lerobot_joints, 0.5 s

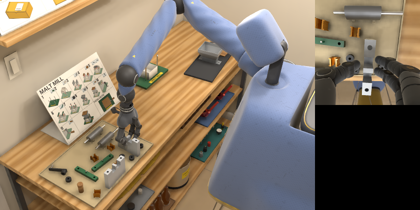R joints 108 17 -116 116 -64 6 -79, 622 25 83, 0 0 -100, -7 -100 0, 33, tips 0 -29 177, 15 27 178, -15 27 178. Torso joints 665. Base. Camera -147 1031 1297, 41 -67 -63, -85 -53 1
{"j1.pos": 107.9, "j2.pos": 16.5, "j3.pos": -116.0, "j4.pos": 116.4, "j5.pos": -64.1, "j6.pos": 6.2, "j7.pos": -78.6, "grip.pos": 22, "thumb_x.pos": 0.0, "thumb_y.pos": -28.6, "thumb_z.pos": 176.5, "index_x.pos": 15.2, "index_y.pos": 27.1, "index_z.pos": 178.1, "middle_x.pos": -15.2, "middle_y.pos": 27.0, "middle_z.pos": 178.2, "t1.pos": 664.8, "forward.pos": 0.0, "left.pos": 0.0, "turn_left.pos": 0.0}

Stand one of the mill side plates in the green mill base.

{"j1.pos": 107.9, "j2.pos": 16.6, "j3.pos": -116.0, "j4.pos": 116.4, "j5.pos": -64.1, "j6.pos": 6.1, "j7.pos": -78.7, "grip.pos": 8, "thumb_x.pos": 0.0, "thumb_y.pos": -16.6, "thumb_z.pos": 176.5, "index_x.pos": 15.2, "index_y.pos": 15.1, "index_z.pos": 178.1, "middle_x.pos": -15.2, "middle_y.pos": 15.0, "middle_z.pos": 178.2, "t1.pos": 664.7, "forward.pos": 0.0, "left.pos": 0.0, "turn_left.pos": 0.0}
